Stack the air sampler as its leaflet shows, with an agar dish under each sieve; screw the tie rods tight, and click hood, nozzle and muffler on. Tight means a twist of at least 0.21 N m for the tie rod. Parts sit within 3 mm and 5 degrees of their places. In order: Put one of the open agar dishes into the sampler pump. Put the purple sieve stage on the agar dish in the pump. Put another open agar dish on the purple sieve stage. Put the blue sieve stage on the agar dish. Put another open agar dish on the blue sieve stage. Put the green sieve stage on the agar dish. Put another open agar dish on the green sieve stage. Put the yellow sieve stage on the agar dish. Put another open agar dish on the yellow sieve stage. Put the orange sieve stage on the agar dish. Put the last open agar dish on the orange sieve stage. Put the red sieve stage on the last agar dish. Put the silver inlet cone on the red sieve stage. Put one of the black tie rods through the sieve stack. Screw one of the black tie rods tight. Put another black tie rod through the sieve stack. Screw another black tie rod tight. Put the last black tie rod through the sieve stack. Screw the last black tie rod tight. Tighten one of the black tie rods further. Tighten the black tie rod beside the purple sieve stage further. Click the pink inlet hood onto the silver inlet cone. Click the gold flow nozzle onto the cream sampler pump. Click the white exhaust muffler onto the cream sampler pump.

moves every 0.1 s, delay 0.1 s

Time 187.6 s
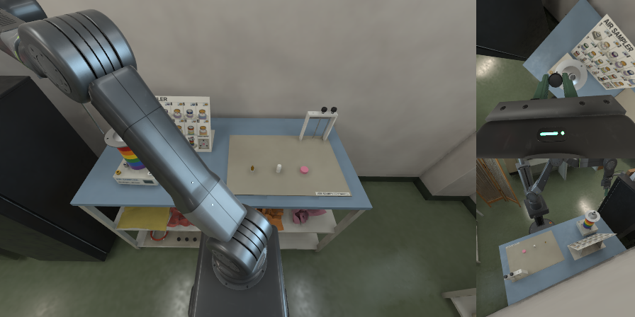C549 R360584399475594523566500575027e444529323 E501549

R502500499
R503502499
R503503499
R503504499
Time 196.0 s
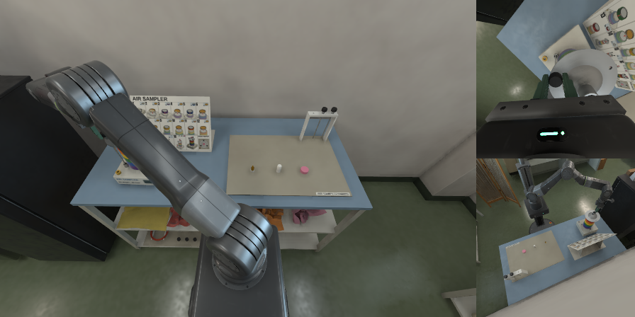C549 R361636398499600500566500575027e427552336 E501549

R503499500500557500500
R503499500500557500500
R503499500500557500500
R503499500500558500500
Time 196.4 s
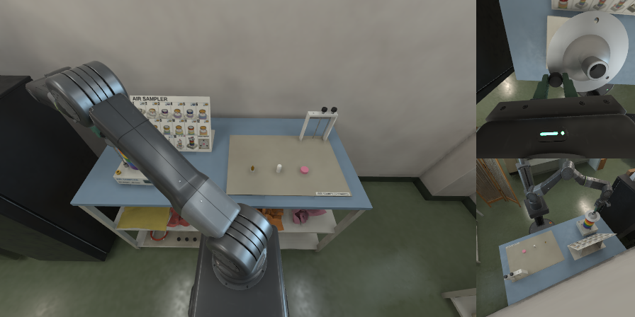C549 R361636398500600500600500502027e427552336 E501549

R503499500500558500500
R503499500500557500500
R503499500500557500500
R503499500500557500500
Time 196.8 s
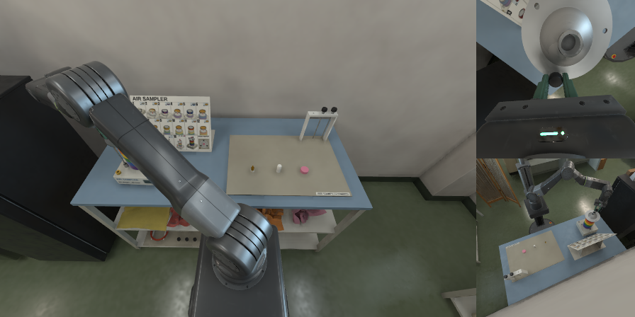C549 R361636398500600500568500426027e426552336 E501549

R503499499500557500500
R504499499500558499500
R504499499500554499500
R504499499500534500500
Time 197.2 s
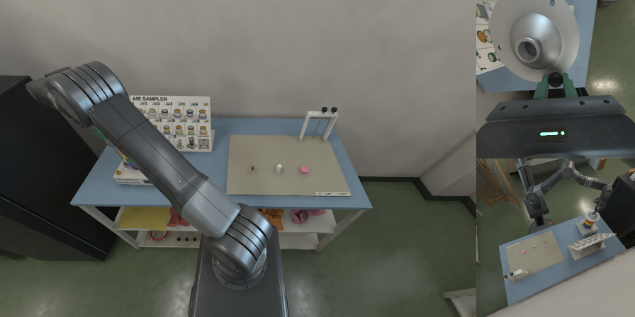C549 R361636398500600500490500401027e427552336 E501549

R503499499500513500500
hold
hold
R501499499500500500500
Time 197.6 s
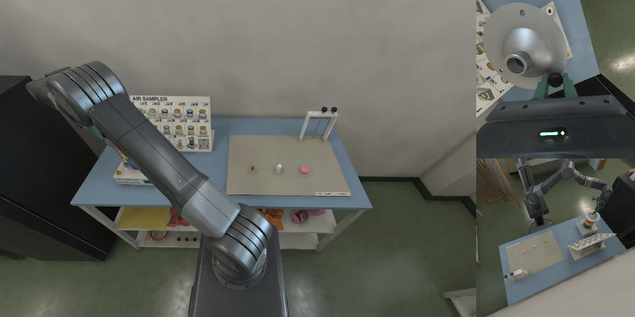C549 R361636398499600500460500408027e427552336 E501549

hold
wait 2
R502499499500498500514
R503499499500492499511
R504499499500474499500
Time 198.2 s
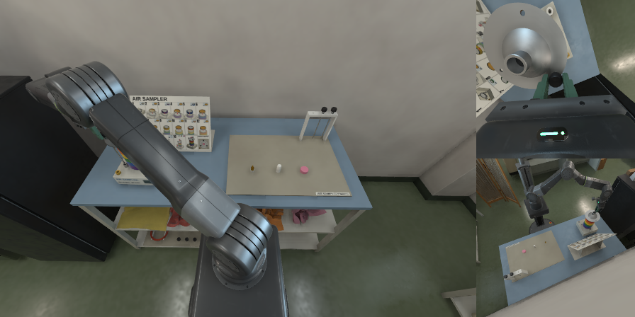C549 R361636398499600500461500408027e426552336 E501549

R503499499500455500500
R502499499500445500500
R501499499500443500500
R501499499500443500500
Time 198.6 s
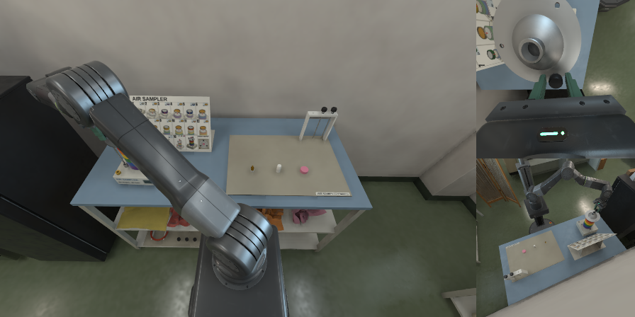C549 R361636398500600500517500401038e426552336 E501549

R501499499500443500500
R501499499500443500500
R501499499500443500500
R501499499500444500500
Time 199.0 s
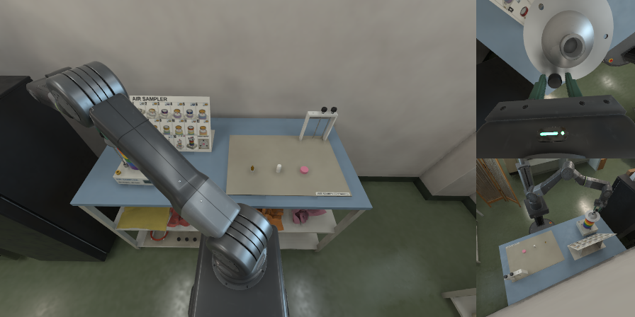C549 R361636398500600500585500448038e426552336 E501549

R501499499500444500500
R501499499500443500500
R501498499500443500500
R501498499500443500500
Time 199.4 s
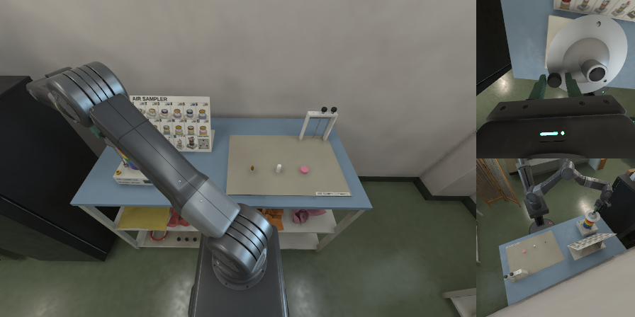C549 R361636398500600500596500529038e426552336 E501549

R501499499500443500500
R501499499500444500500
R501499499500444500500
R501499499500443500500
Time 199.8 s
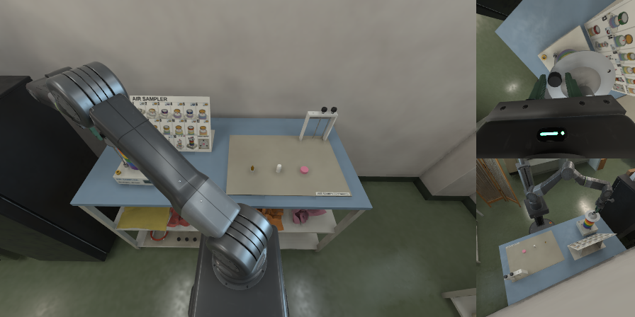C549 R361636398500600500542500591038e426552336 E501549

R501499499500443500500
R501499499500443500500
R501499498500444501500
R501499498500444501500
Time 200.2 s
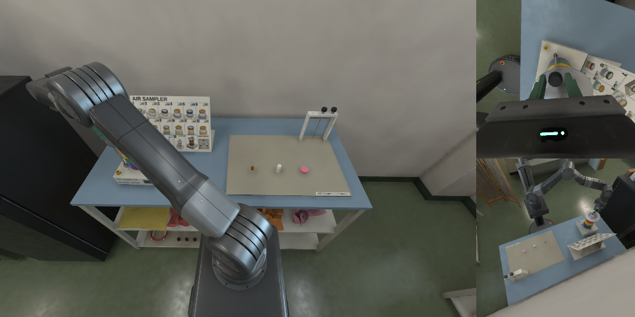C549 R361636398500600500460500592038e426552336 E501549

R502499499501443500500
R501499500501443500500
R501498499500443500500
R501499499500444500500
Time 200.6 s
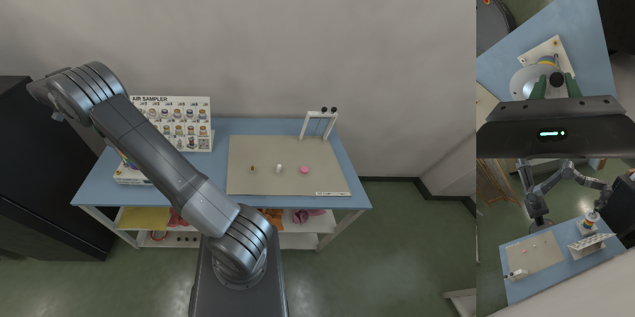C549 R361636398500600500405500531038e426552336 E501549

R501499499500444500500
R501499499500443500500
R501499499500447500500
R501499499500467500500
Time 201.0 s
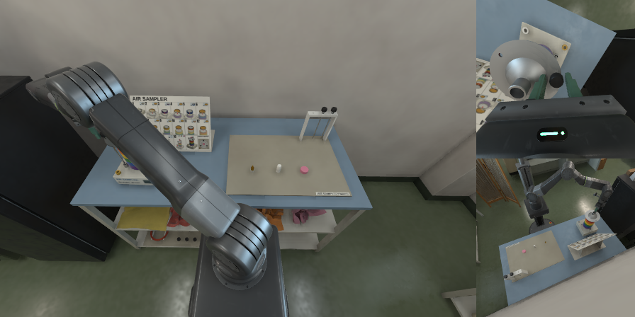C549 R361636398500600500413500450038e426552336 E501549

R501499499500488501500
hold
R502498499500500500500
hold
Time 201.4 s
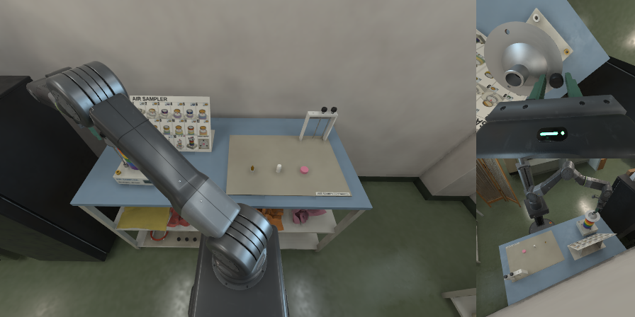C549 R361636398500600500432500427038e426552336 E501549

hold
R501499499500502500486
R501499499500508500500
R501499499500526500500
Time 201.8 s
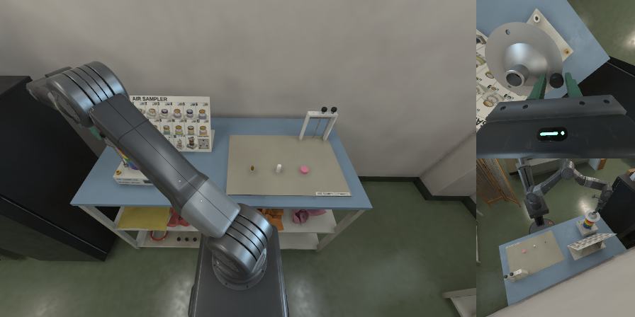C549 R361636398500600500431500427038e426552336 E501549

R501499499500545500500
R501499499500555500500
R501499499500557500500
R501499499501557500500
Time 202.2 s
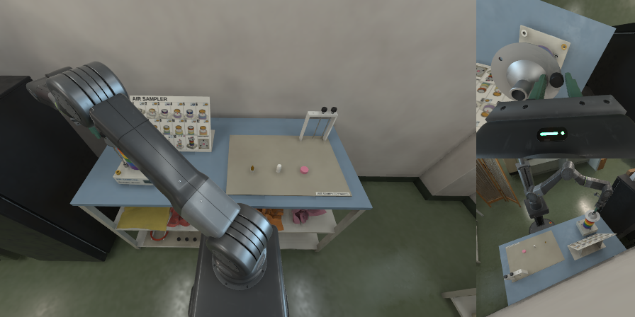C549 R361636398500600500403500476038e426552336 E501549

R501499499501556500500
R502499499500556500500
R503499499500557500500
R503499499500557500496
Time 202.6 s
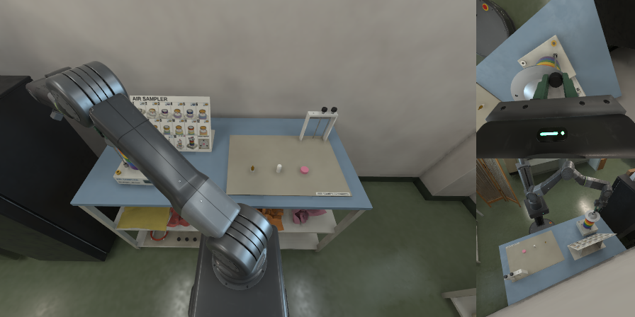C549 R361636398500600500418500557027e426552336 E501549

R503499499500557500500
R502499499499557500500
R502499499499557500500
R502499499500556500500
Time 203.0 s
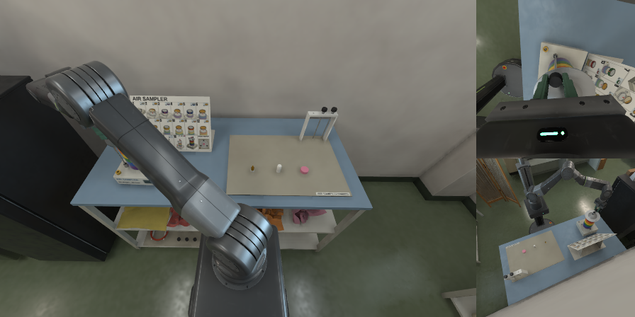C549 R361636398500600500488500599027e426552336 E501549

R502499499500556500500
R502499499500557500500
R503499499500557500500
R503499499500557500500
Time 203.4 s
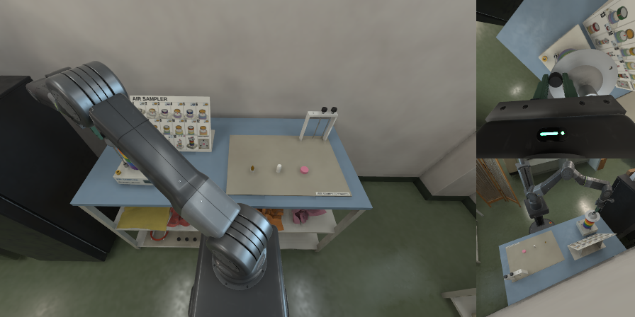C549 R361636398500600500566500575027e426552336 E501549

R503499500499557500500
R503499500499557500500
R503499500500557500500
R503499500500557499500
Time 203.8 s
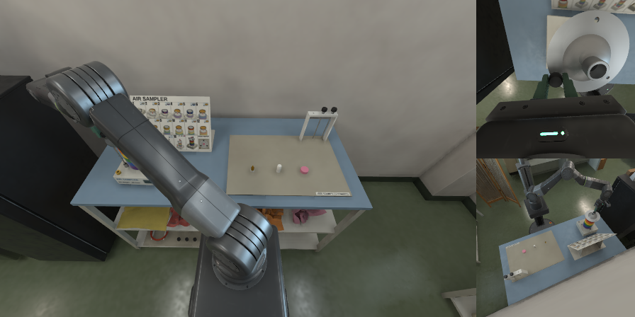C549 R361636398500600500600500501027e426552336 E501549

R503499500500557499500
R503499500500557500500
R503499500500557500500
R503499500500557500500
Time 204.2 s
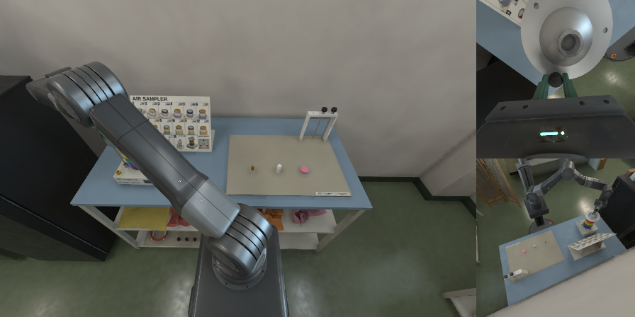C549 R361636398500600500567500426027e426552336 E501549

R504499499500556499500
R504499499500556499500
R504499499500553499500
R503499499500534499500
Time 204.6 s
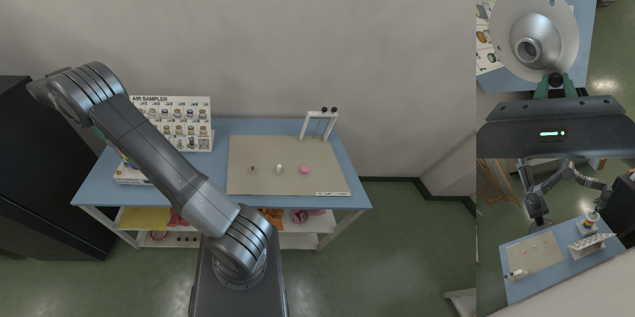C549 R361637398499600500490500401027e427552336 E501549

hold
R503499499500502500500
hold
hold
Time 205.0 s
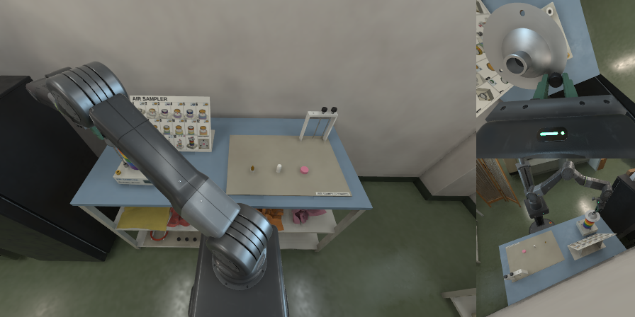C549 R361637398500600500460500408027e426552336 E501549

R501499499500500500500
hold
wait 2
R502499499500497500515
R503499499500492499511
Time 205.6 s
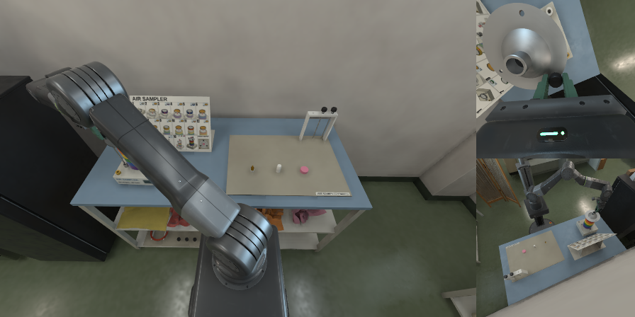C549 R361637398499600500460500408027e426552336 E501549

R503499499500474499500
R503499499500454500500
R502498499500444500500
R501498499500443500500
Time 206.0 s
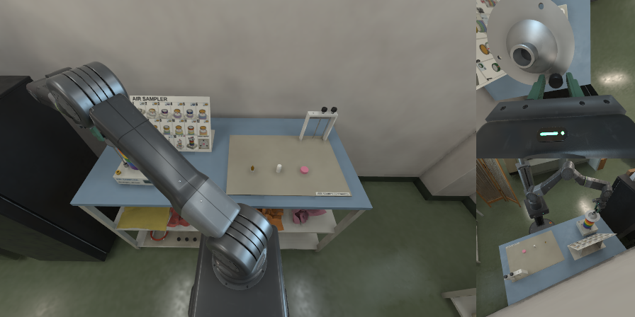C549 R361637398500600500496500400042e426552336 E501549

R501499499500444500500
R501499499500444500500
R501499499500443500500
R501499499500443500500
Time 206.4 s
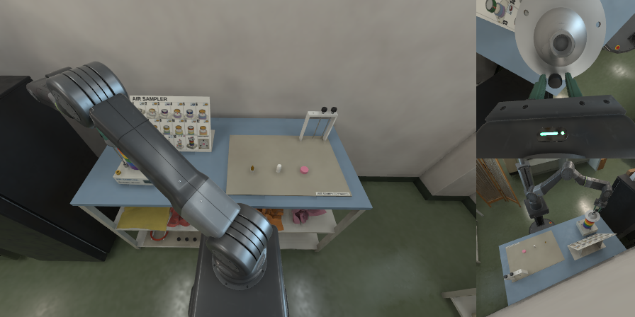C549 R361636398500600500572500431038e426552336 E501549

R501499499500443500500
R501499499500443500500
R501499499500443500500
R501499499500444500500
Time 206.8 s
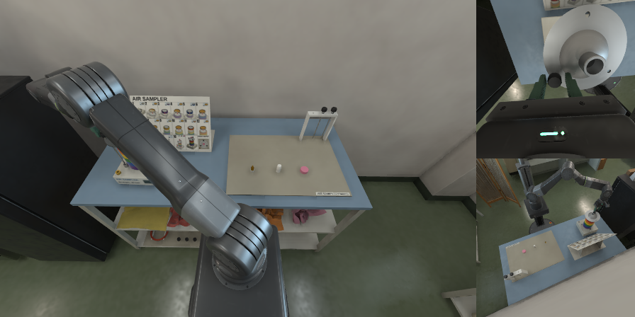C549 R361636398500600500600500508038e426552336 E501549

R501499499500444500500
R501499499500443500500
R501499499500443500500
R501499499500443500500
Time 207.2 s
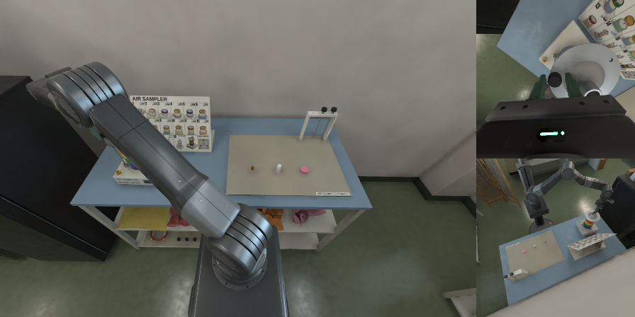C549 R361637398500600500560500580038e426552336 E501549

R501499499500443500500
R501499499500444500500
R501499499500444500500
R502499499500443500500
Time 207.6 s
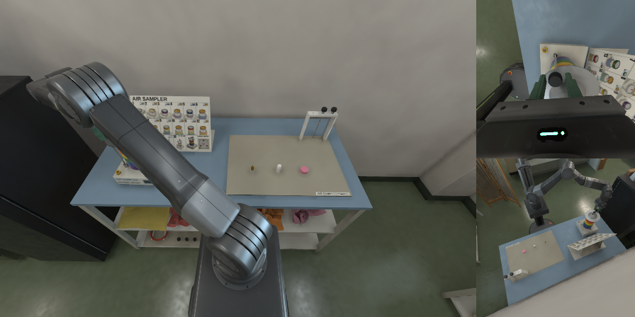C549 R361637398500600500480500598038e426552336 E501549

R502499499500443500500
R501498499500443501500
R501498499500444501500
R501499499500444500500
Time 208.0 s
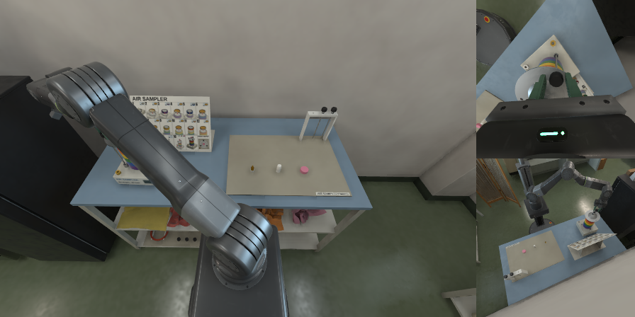C549 R361637398500600500414500550038e426552336 E501549

R501499499501443500500
R501499498500443500500
R501498498500443500500
R501499499500447500500
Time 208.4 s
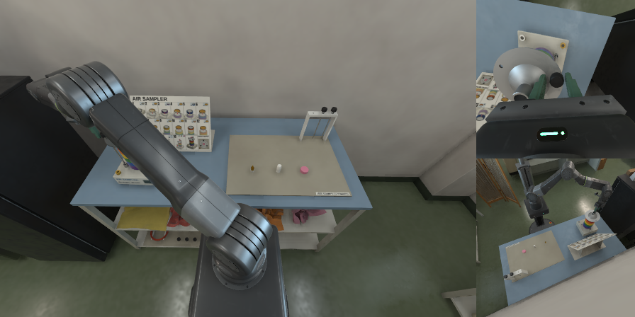C549 R361636398500600500405500469038e426552336 E501549

R501499499500467501500
R501499499500488501500
hold
hold
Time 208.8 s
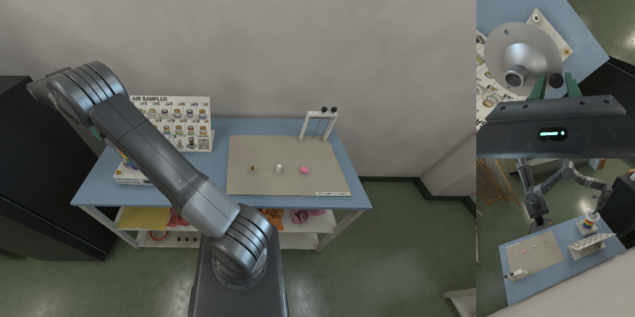C549 R361636398500600500432500427038e426552336 E501549

R501499499500502500486
R501499499500508500500
R501499499500527500500
R501499499500545500500
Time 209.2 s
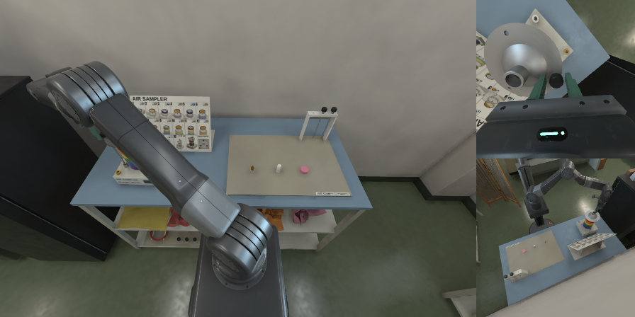C549 R361636398500600500429500430038e426552336 E501549

R502499500500555500500
R502499500500557500500
R502499500500557499496
R503499500500557499500
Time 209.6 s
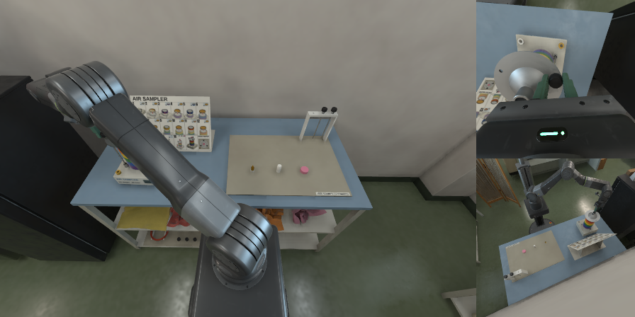C549 R361637398499600500400499497027e426552336 E501549

R503499500500557500500
R503499500500557500500
R504499500500557499500
R504499500500557499500
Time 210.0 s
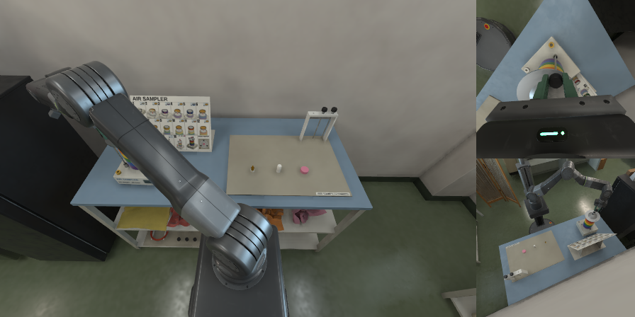C549 R361637398499600500431499573027e427552336 E501549

R504499500500557499500
R504499499500557499500
R504499499499557500500
R504499499499557500500
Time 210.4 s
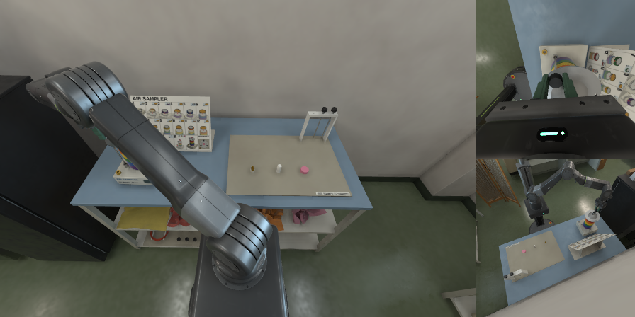C549 R361637398500600500509500600027e426552336 E501549

R504499499499557499500
R504499499500557499500
R504499498500557499500
R504499498500557499500
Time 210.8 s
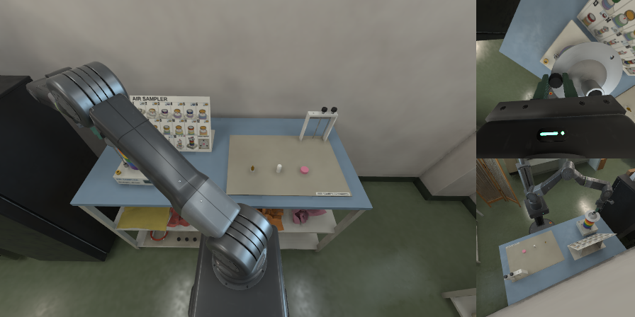C549 R361637398499600500580500560027e426552336 E501549

R504499498499557500500
R503499498499557500500
R503499498499557500500
R503499498500557499500
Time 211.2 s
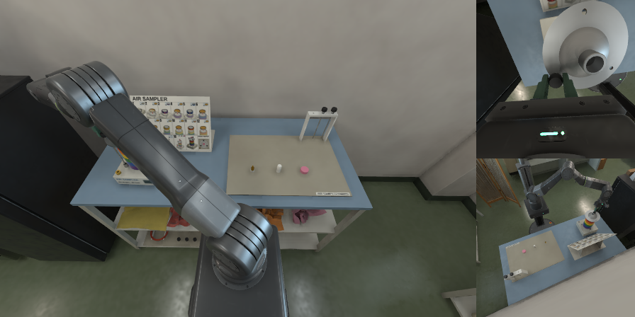C549 R361637398499600500598501480027e426552336 E501549

R503499498500557499500
R502499498500557500500
R502499498500557500500
R502499499500556500500
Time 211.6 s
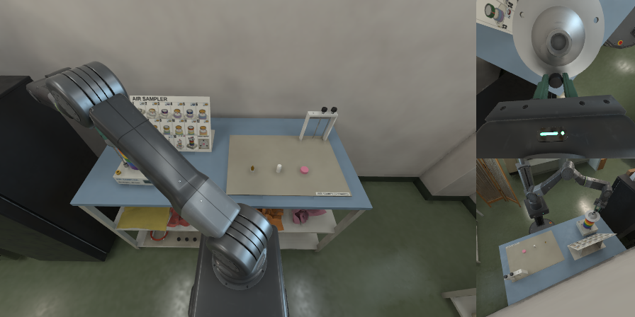C549 R361637398500600500550500413027e426552336 E501549

R502499499500556500500
R502499499500553500500
R502499499500534500500
hold
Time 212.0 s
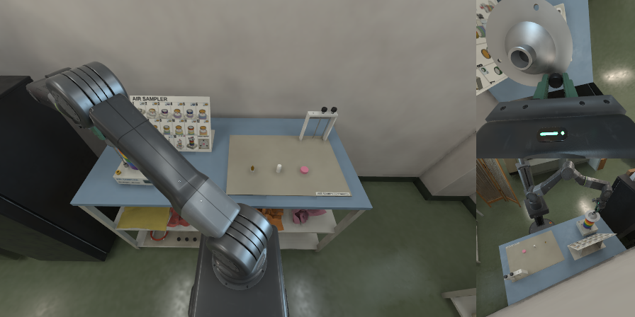C549 R361637398500600500471500404027e426552336 E501549

R502499499500502500500
hold
hold
R502499499500498500515
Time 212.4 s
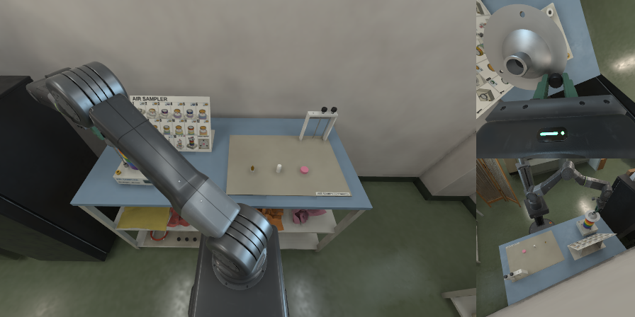C549 R361637398500600500460500408027e426552336 E501549

R502499499500492500511
R502499499500473500500
R502499499500454500500
R502499499500444500500
